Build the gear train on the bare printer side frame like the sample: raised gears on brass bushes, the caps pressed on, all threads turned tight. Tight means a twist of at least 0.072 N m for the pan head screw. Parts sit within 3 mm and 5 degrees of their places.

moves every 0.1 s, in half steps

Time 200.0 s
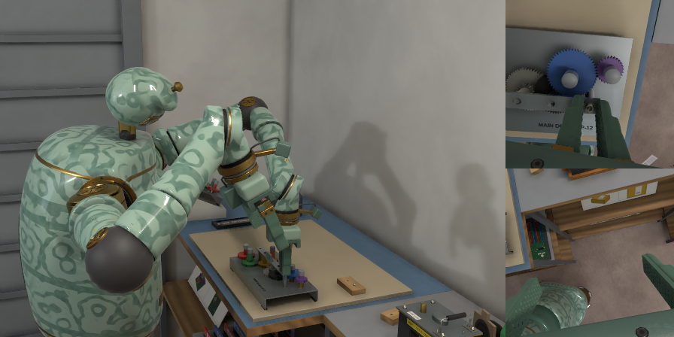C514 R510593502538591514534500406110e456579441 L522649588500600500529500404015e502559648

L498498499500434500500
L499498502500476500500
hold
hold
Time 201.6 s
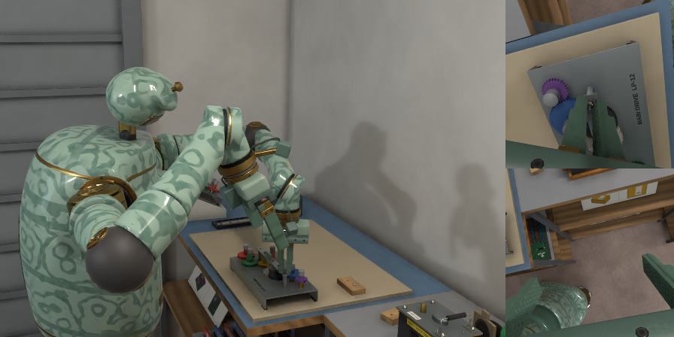C514 R510593502538591514534500406110e456579441 L523649588500600500403500524008e505578657

L498500499498612499500
L496500498500612500500
L496500498500612500500
L496500498500612500500
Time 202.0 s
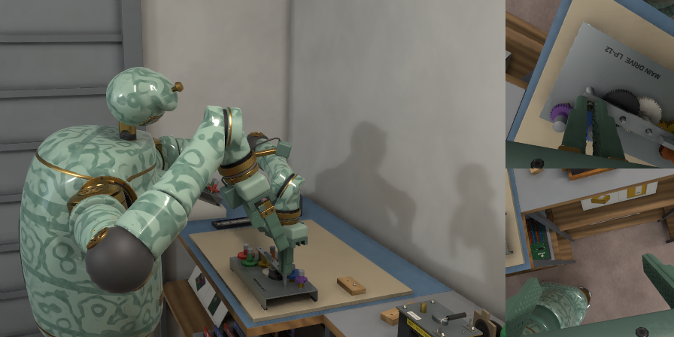C514 R510593502538591514534500406110e456579441 L523649588500600500453500588008e505586658

L496500498500612500500
L496500500500612500500
L496502500500612500500
L496502500502612501500
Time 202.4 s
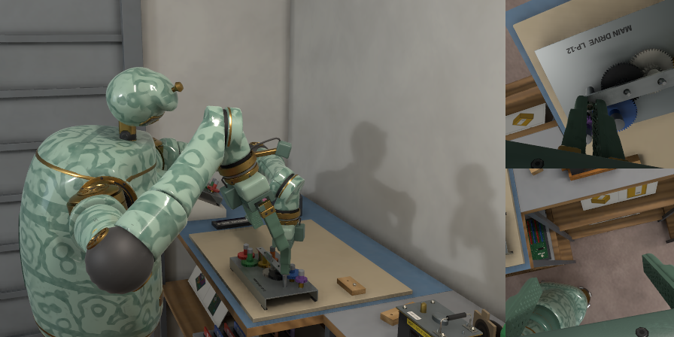C514 R510593502538591514534500406110e456579441 L523649588501600500533500594008e505593659

L496502500502612501500
L497502501502614501500
L496502503500614500500
L496502503500598500510
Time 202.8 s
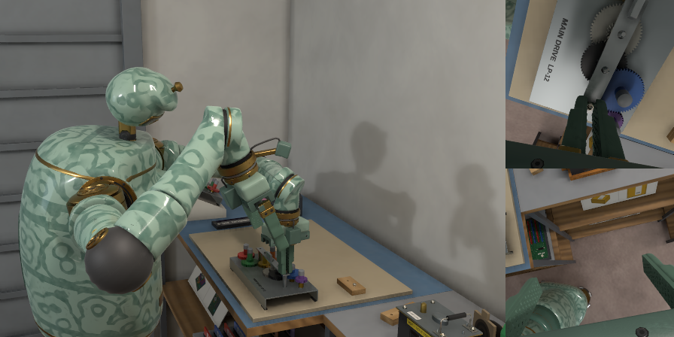C514 R510593502538591514534500406110e456579441 L523649587501600499592500540008e504600658

L496502503502520501507
L497502501502436501500
L498500499500396500500
L498500499497386501500
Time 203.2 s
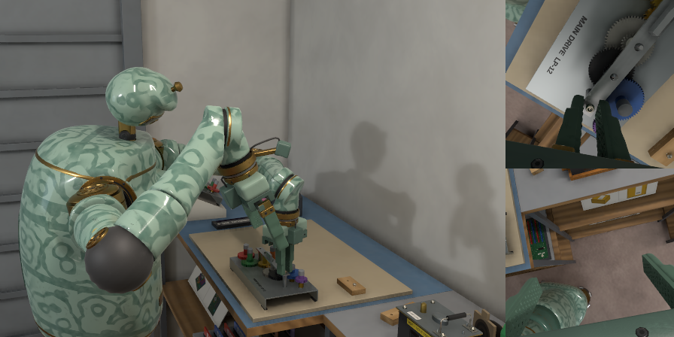C514 R510593502538591514534500406110e456579441 L522649588500600500566500575015e505598658

L500498500497388501500
L500498500500388500500
L500498500500386500500
L500498500500388500500
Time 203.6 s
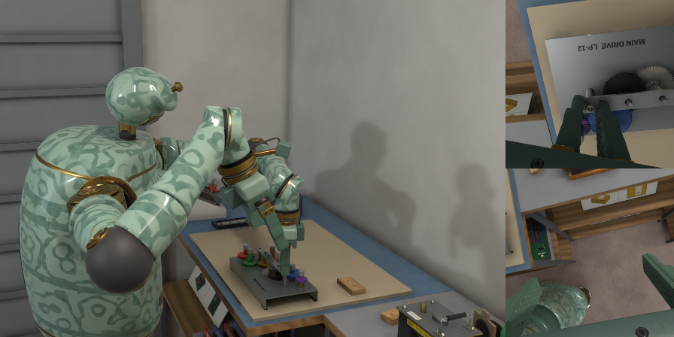C514 R510593502538591514534500406110e456579441 L522649588500600500489500599015e505590658

L499500502500388500500
L497500501500388500500
L498498499498390499500
L498498499498388499500
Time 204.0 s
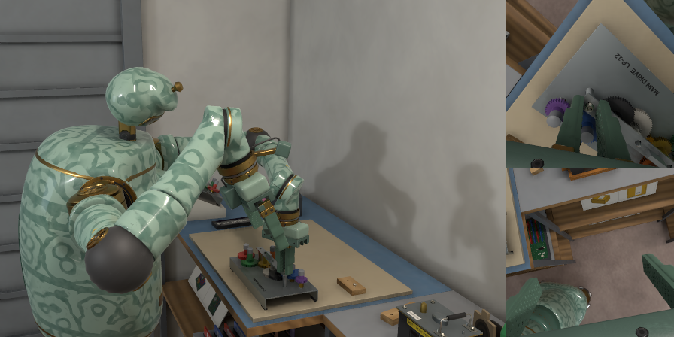C514 R510593502538591514534500406110e456579441 L522649588501600500419501559015e505583658

L498498499499388502500
L498498499499388502500
L500498500500388500500
L499498502498388499500
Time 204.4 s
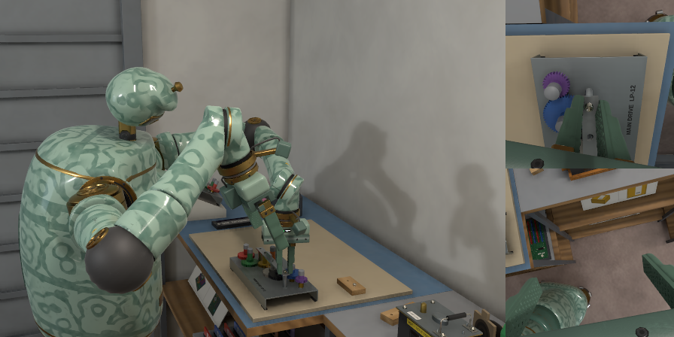C514 R510593502538591514534500406110e456579441 L522649588500600500402500480015e505575656

L500498500498388499500
L498498499499390502500
L498498499499388502500
L500498500500388500500
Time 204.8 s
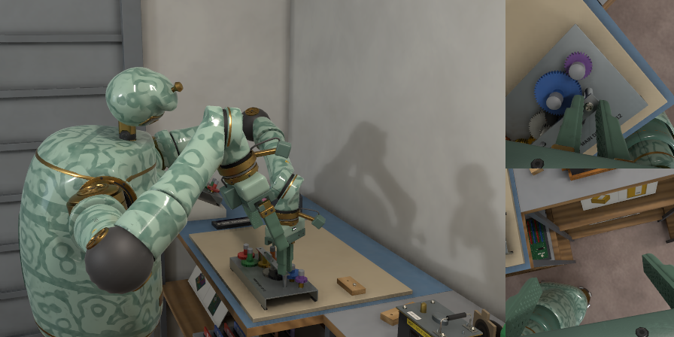C514 R510593502538591514534500406110e456579441 L522649588500600500449500414015e504568653

L499498502500388500500
L499498502498388499500
L498500499498390499500
L498500499499398502500
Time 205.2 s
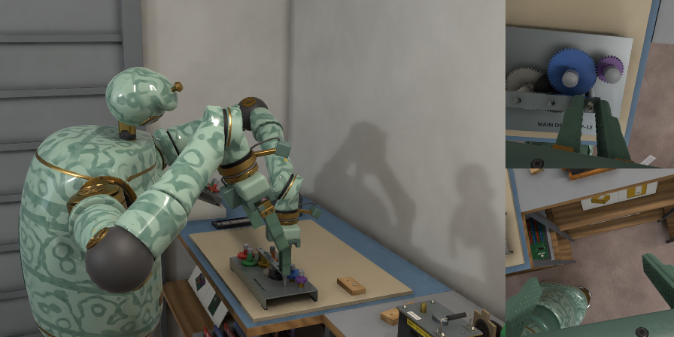C514 R510593502538591514534500406110e456579441 L522649588500600500529500404015e502560649

L500498500499436502500
L500498500500476500500
hold
hold
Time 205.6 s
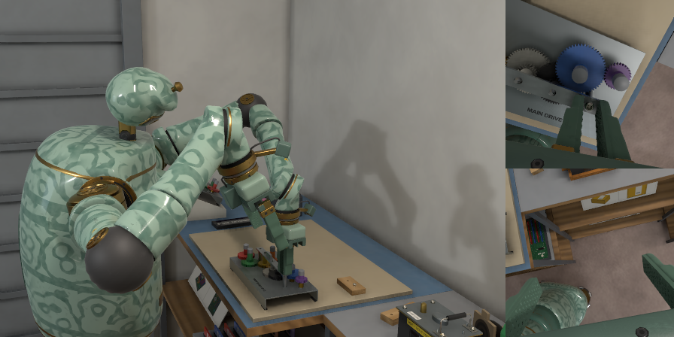C514 R510593502538591514534500406110e456579441 L522649588500600500547500412015e502557647

L499500502500548500485
L499500502500592500500
L500500500500610500500
L500500500500614500500
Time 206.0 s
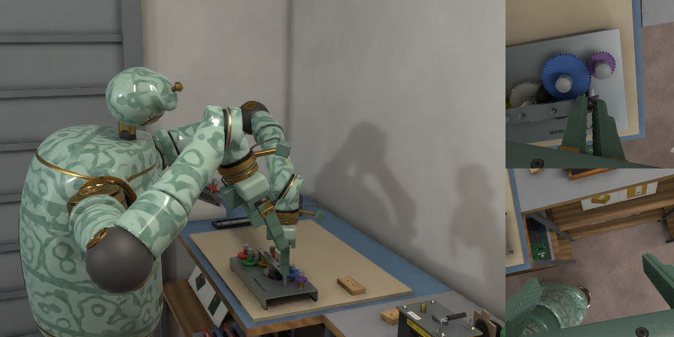C514 R510593502538591514534500406110e456579441 L522649588500600500485500401008e503563651

L500500500500612500500
L500500500500612500500
L500500500500610500500
L498500499500612500500
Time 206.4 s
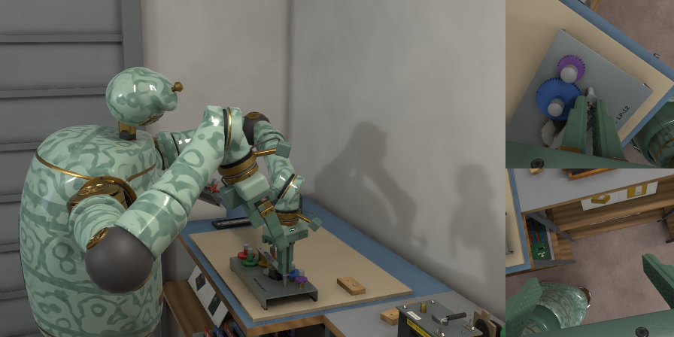C514 R510593502538591514534500406110e456579441 L522649588500600500423500436008e505571655

L498500499500612500500
L498500499500612500500
L498500499500612500500
L498500499500614500500
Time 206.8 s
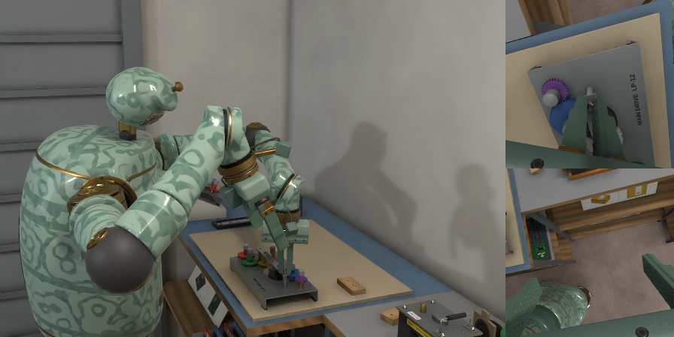C514 R510593502538591514534500406110e456579441 L523649588500600500403500524008e505579657

L498500499500614500500
L498500499500612500500
L496500498500612500500
L496500498500612500500
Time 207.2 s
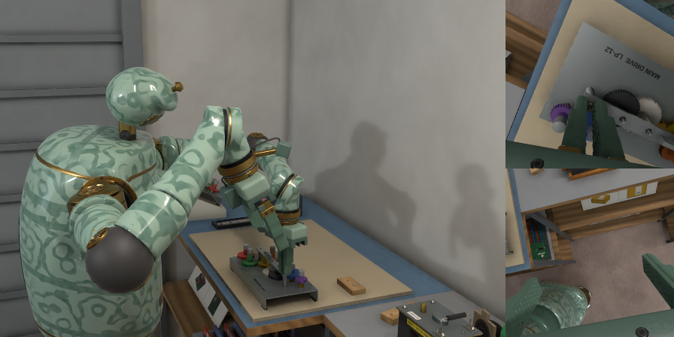C514 R510593502538591514534500406110e456579441 L523649588500600500453500588008e505586658

L496500498500612500500
L496500500500612500500
L496500500500612500500
L497500501502612501500
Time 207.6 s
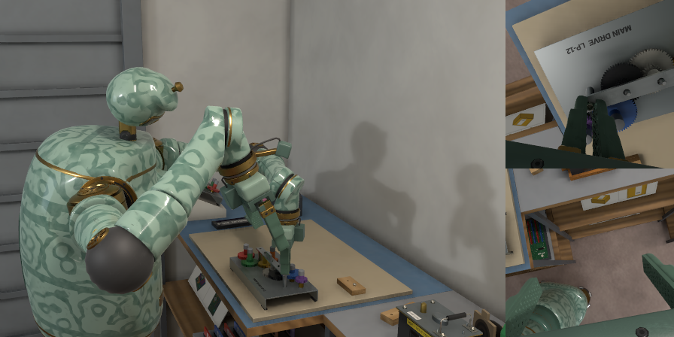C514 R510593502538591514534500406110e456579441 L523649588501600500533500594008e505594659

L497500501502612501500
L497500501502612501500
L497500501500612500500
L497500501500596500510
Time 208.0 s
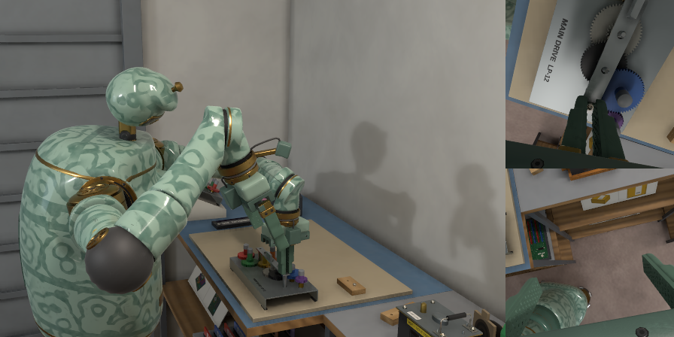C514 R510593502538591514534500406110e456579441 L523649587501600500592500540008e504601658

L496500503500518500507
L497500501500436500500
L500500500500396500500
L500500500499388502500
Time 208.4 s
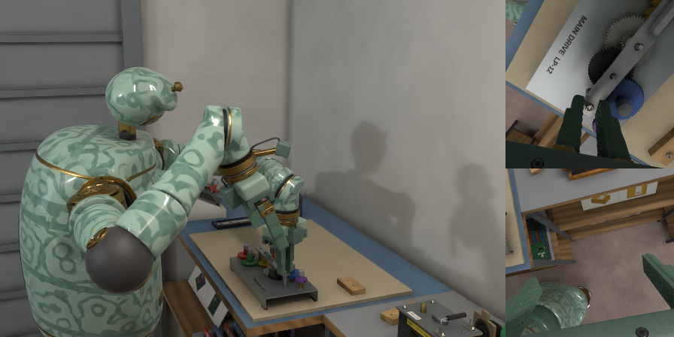C514 R510593502538591514534500406110e456579441 L522649588500600500566500575015e504598658

L500498500499388502500
L500498500500386500500
L498498499498388499500
L497498501498388499500
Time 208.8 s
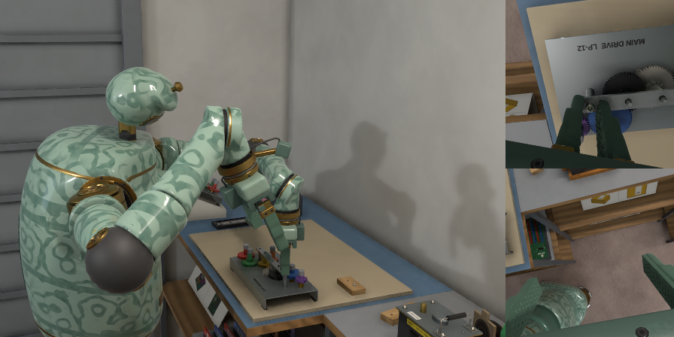C514 R510593502538591514534500406110e456579441 L522649588500600500489500599015e505590658

L499500502500388500500
L500500500500388500500
L498498499500388500500
L498498499499388502500
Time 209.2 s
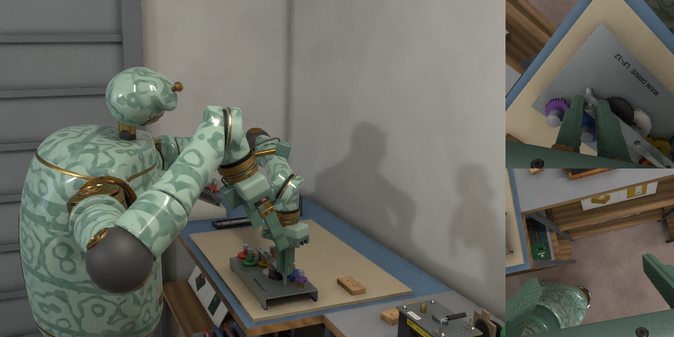C514 R510593502538591514534500406110e456579441 L522649588500600500419500559015e505583658

L498498499497390501500
L500498500498388499500
L500498500500388500500
L499498502500388500500
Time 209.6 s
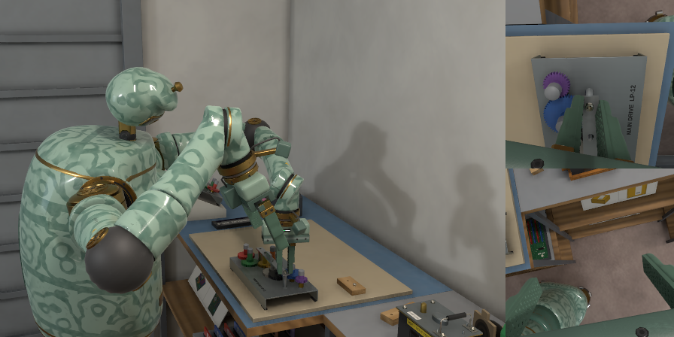C514 R510593502538591514534500406110e456579441 L522649588500600500402500480015e505576656

L499500502500388500500
L498500499499388502500
L498498499497388501500
L500498500498388499500
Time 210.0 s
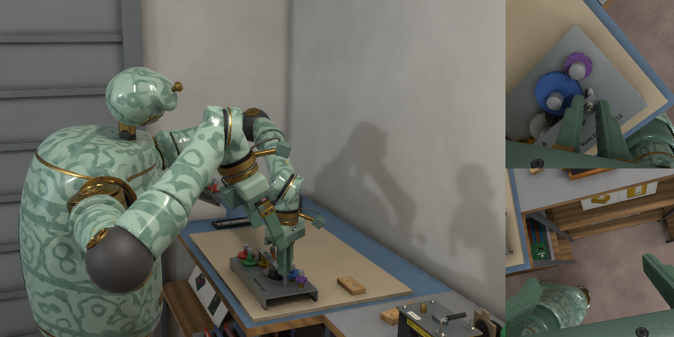C514 R510593502538591514534500406110e456579441 L522649588500600500449500414015e504568653

L498498499500388500500
L498498499499388502500
L500498500499388502500
L499498502500396500500
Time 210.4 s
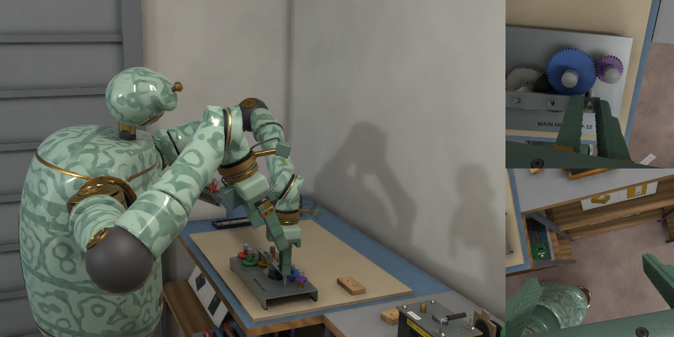C514 R510593502538591514534500406110e456579441 L522649588500600500529500404015e503560649

L499498502500436500500
L498498499498476499500
hold
hold
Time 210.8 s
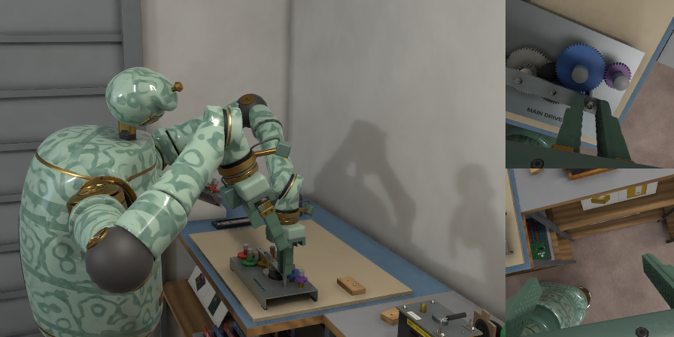C514 R510593502538591514534500406110e456579441 L522649588500600499547499412015e502557647

L499500502502546501485
L499500502503592499500
L500500500500612500500
L500500500500614500500
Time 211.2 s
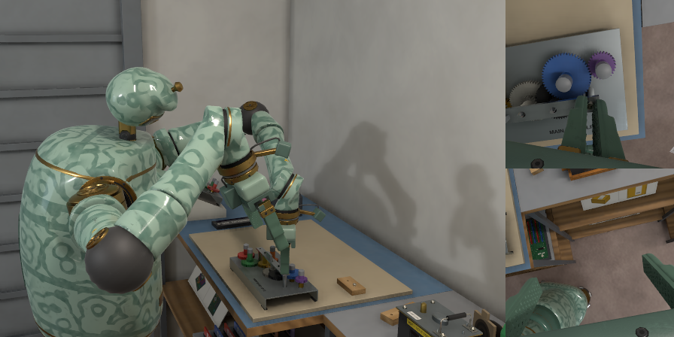C514 R510593502538591514534500406110e456579441 L522649588500600500485500401008e503563651

L500500500500614500500
L500500500500612500500
L500500500500612500500
L501500498500612500500
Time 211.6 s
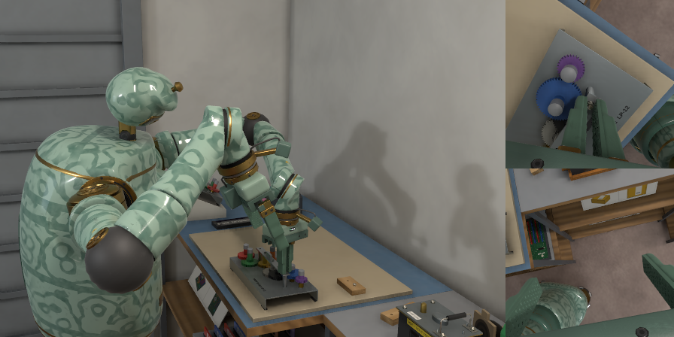C514 R510593502538591514534500406110e456579441 L522649588500600500416500445008e505571655

L499500497500612500500e504532511
L499500497500612500500
L498500499500612500500
L498500499498610499500
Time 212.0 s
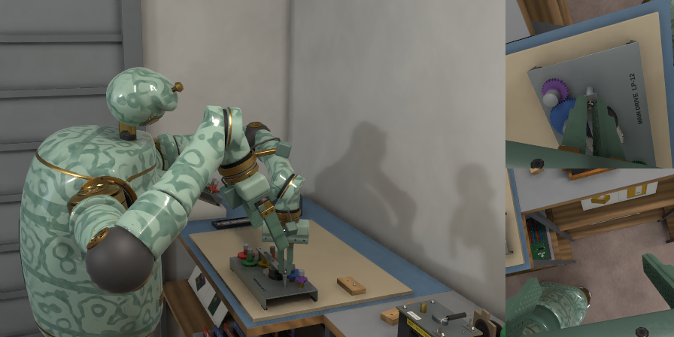C514 R510593502538591514534500406110e456579441 L523649588500600500403500524008e505578657

L498500499500610500500
L498500499500612500500
L496500498500612500500
L496500498500612500500
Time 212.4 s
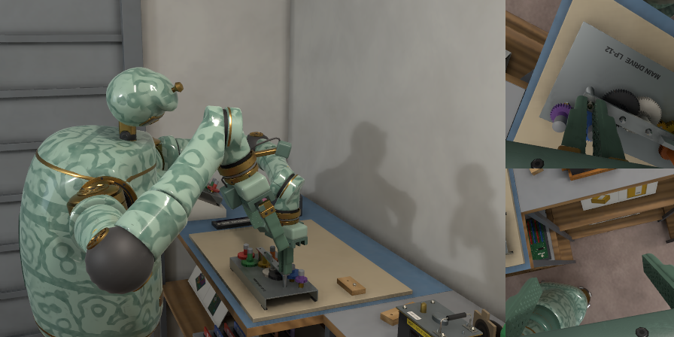C514 R510593502538591514534500406110e456579441 L523649588500600500453500588008e505586658

L496500498500612500500
L496500500500612500500
L496502500500612500500
L496502500502612501500
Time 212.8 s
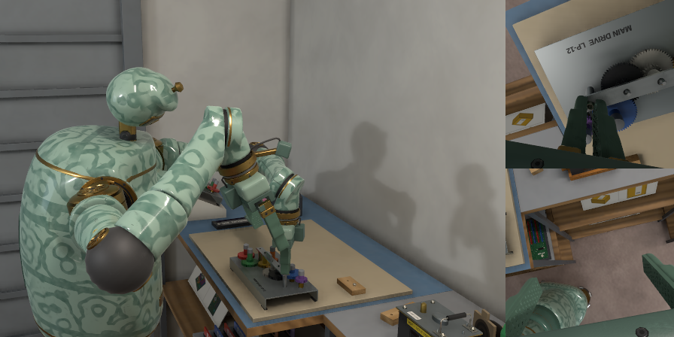C514 R510593502538591514534500406110e456579441 L523649588501600500533500594008e505593659

L497502501502614501500
L497502501502612501500
L496502503502612501500
L496502503502596501510
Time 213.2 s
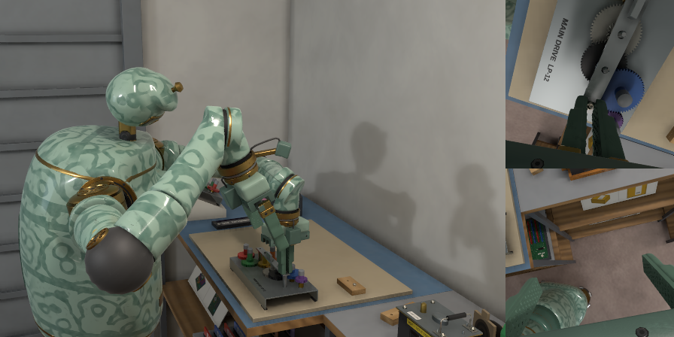C514 R510594502538591514534500406110e456579441 L523649587501600500592499540008e504600658

L496502503499520502507
L496500503499436502500
L499498502500396500500
L500500500500388500500
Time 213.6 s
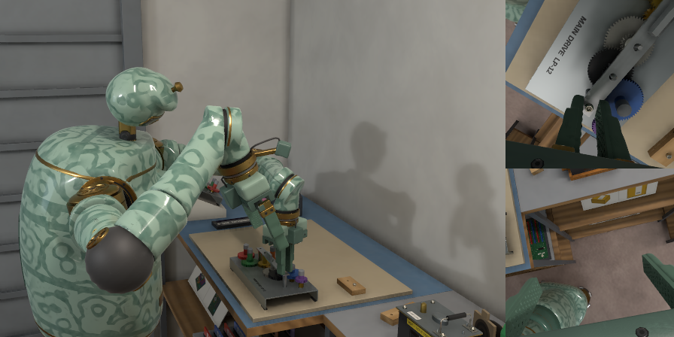C514 R510593502538591514534500406110e456579441 L522649588500600500566500575015e504598658

L498500499500388500500
L498498499500388500500
L500498500500386500500
L500498500498388499500
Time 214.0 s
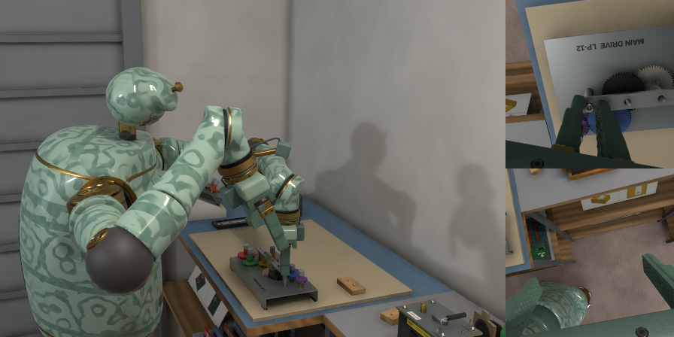C514 R510593502538591514534500406110e456579441 L522649588500600500489500599015e505590658

L500498500498388499500
L500498500500388500500
L498500499499388502500
L498498499498388499500
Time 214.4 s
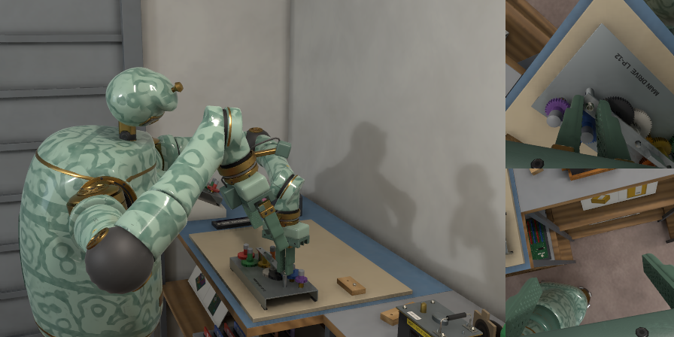C514 R510593502538591514534500406110e456579441 L522649588500600500419500558015e505583658

L498498499500390500500
L498498499500390500500
L500498500500388500500
L499498502498388499500
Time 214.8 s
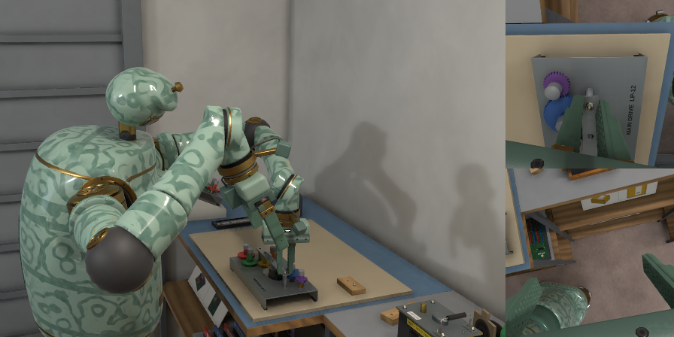C514 R510593502538591514534500406110e456579441 L523649588500600500402500480015e505575656

L499498502498388499500
L498498499497388501500
L498498499499388502500
L500500500500390500500
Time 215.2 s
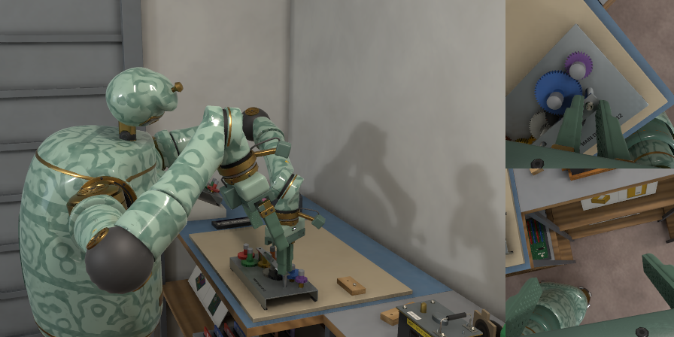C514 R510593502538591514534500406110e456579441 L522649588500600500450500414015e504568653

L500498500500388500500
L498498499498390499500
L498498499498388499500
L499498502499396502500
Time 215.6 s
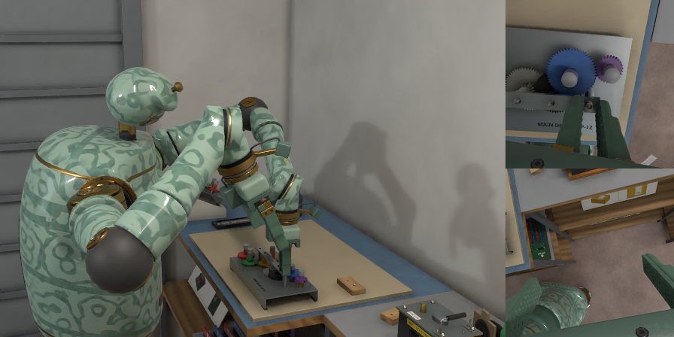C514 R510593502538591514534500406110e456579441 L522649588500600500529500404015e502560649

L499498502499434502500
L500498500500476500500
hold
hold
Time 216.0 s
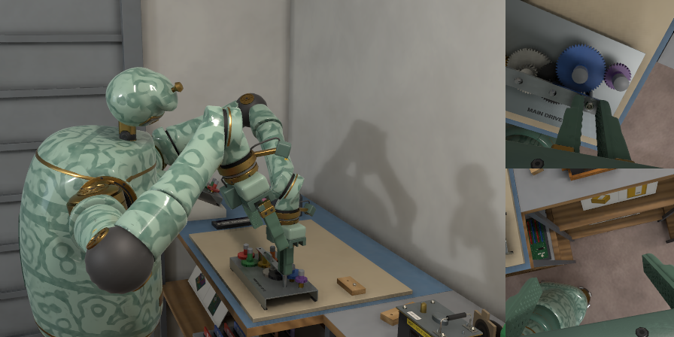C514 R510593502538591514534500406110e456579441 L522649588500600500547500412015e502557647

L497500501500548500485
L497500501500594500500
L500502500500612500500
L500502500500612500500
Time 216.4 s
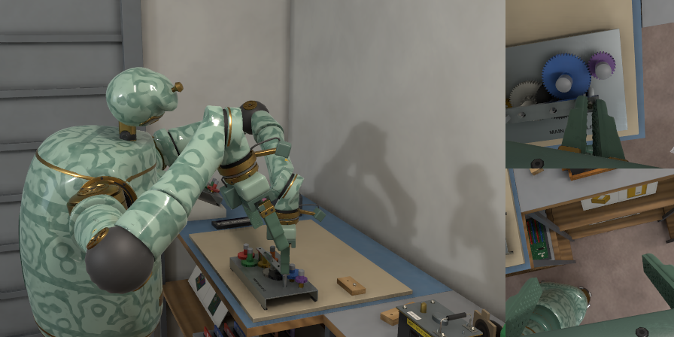C514 R510593502538591514534500406110e456579441 L522649588500600500485500401007e503562650

L500502500500614500500
L500502500500614500500
L500502500500612500500
L498502499500612500500
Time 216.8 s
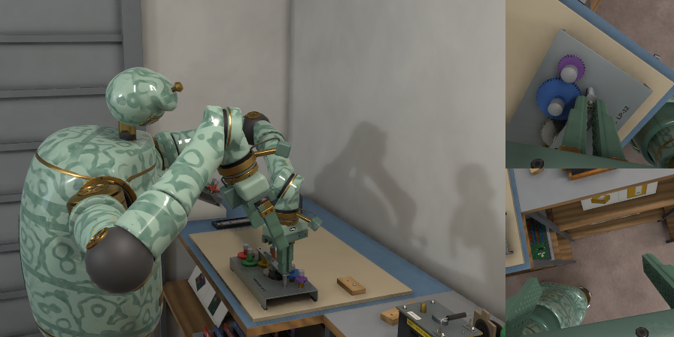C514 R510593502538591514534500406110e456579441 L522649588500600500417500444007e505571655

L498502499500614500500
L498502499500614500500
L498502499500614500500
L498502499500614500500
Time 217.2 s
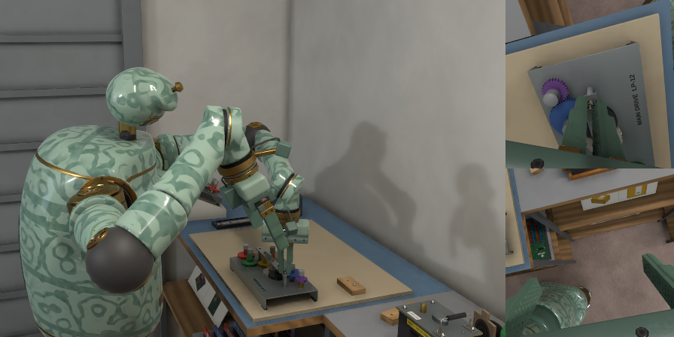C514 R510593502538591514534500406110e456579441 L523649588500600500403500525007e505579657

L498502499500614500500
L498502499500612500500
L498502499500612500500
L498502499500614500500
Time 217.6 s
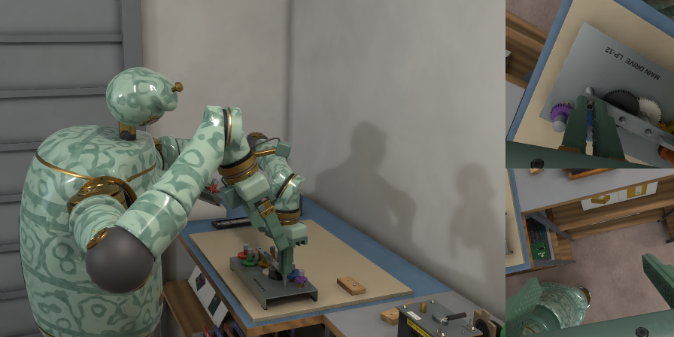C514 R510593502538591514534500406110e456579441 L523649588500600500452500588007e505586658

L497502501500614500500
L497502501500612500500
L497502501500612500500
L497502501502612501500
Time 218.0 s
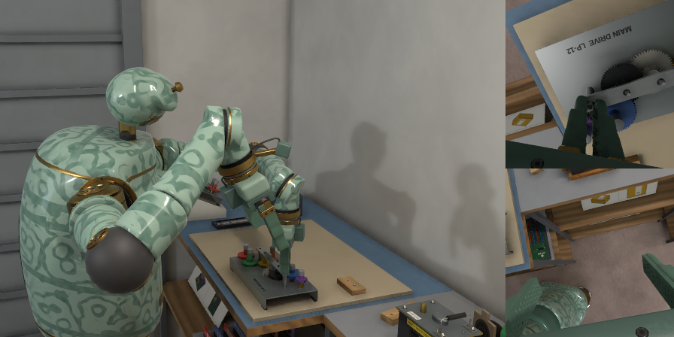C514 R510593502538591514534500406110e456579441 L523649588500600500533500594007e505593659

L497502501502614501500
L497502501500612500500
L497502501500614500500
L497502501500598500510
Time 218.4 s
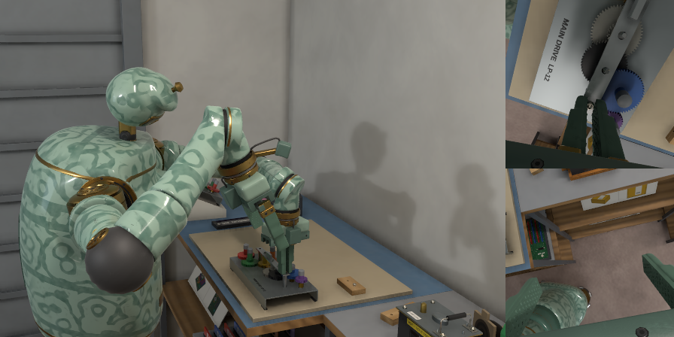C514 R510593502538591514534500406110e456579441 L523649588500600500591500540008e504600658

L497502501500522500507
L497502501500438500500
L497500501500396500500
L500500500500388500500
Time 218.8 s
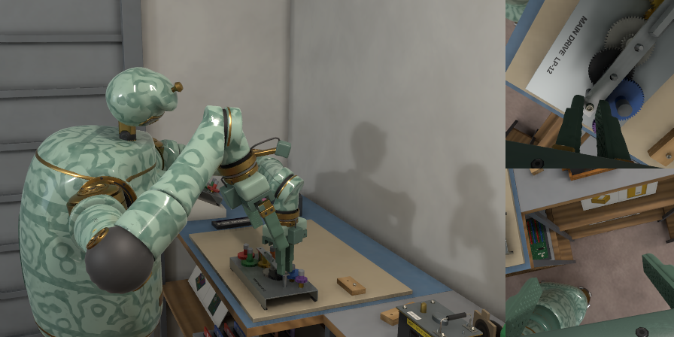C514 R510593502538591514534500406110e456579441 L522649588500600500566500575014e505598658

L500498500499388502500
L500498500498388499500
L500498500498386499500
L500498500500388500500
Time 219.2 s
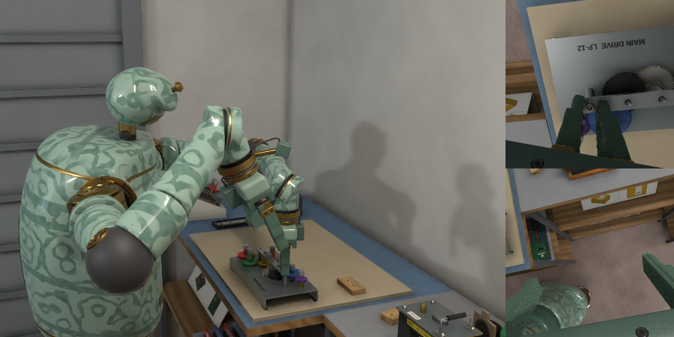C514 R510593502538591514534500406110e456579441 L522649588500600500489500599015e505590658

L499500502500390500500
L497500501500388500500
L498498499498388499500
L498498499498388499500
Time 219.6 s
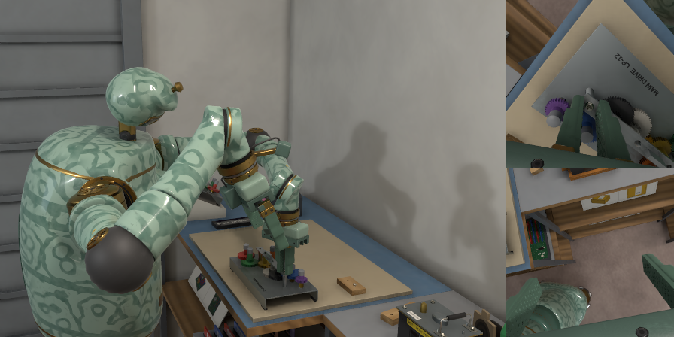C514 R510593502538591514534500406110e456579441 L522649588501600500419501559015e505583658

L500498500499388502500
L500498500499390502500
L500498500500390500500
L497498501500388500500
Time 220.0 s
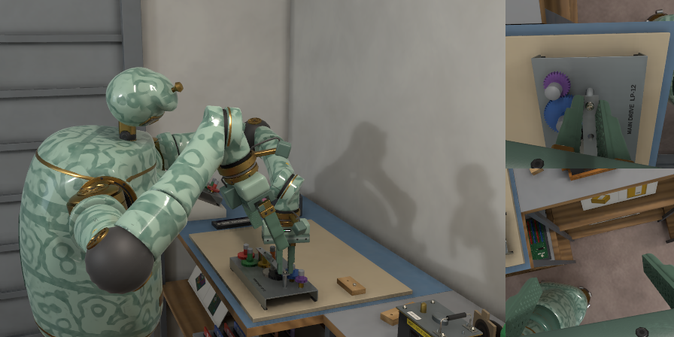C514 R510593502538591514534500406110e456579441 L522649588500600500402500480015e505576656

L497500501498386499500
L498500499498388499500
L500498500499390502500
L500498500499390502500
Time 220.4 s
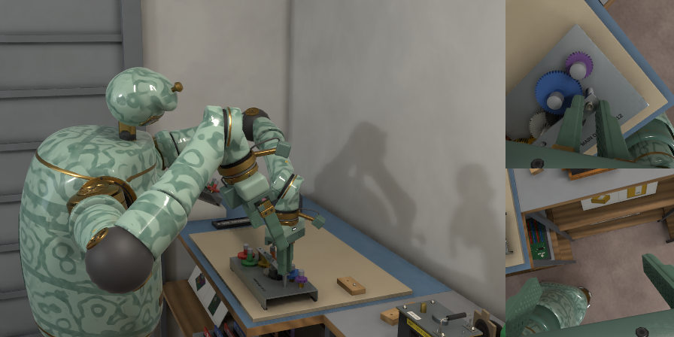C514 R510593502538591514534500406110e456579441 L522649588500600500449500414015e504568653

L498498499500390500500
L498498499500388500500
L500498500498388499500
L500498500498396499500
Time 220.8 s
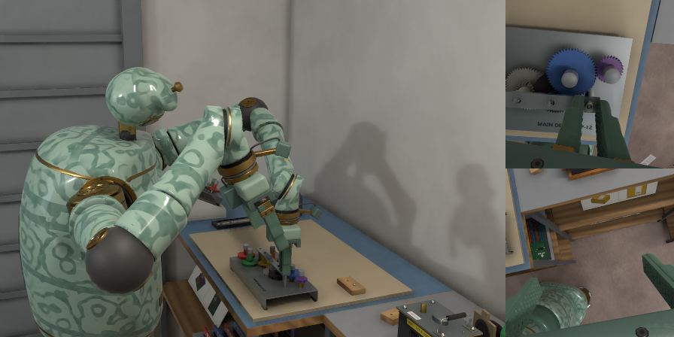C514 R510593502538591514534500406110e456579441 L523649588500600500529500404015e502560649

L499498502500436500500
L499498502500476500500
hold
hold
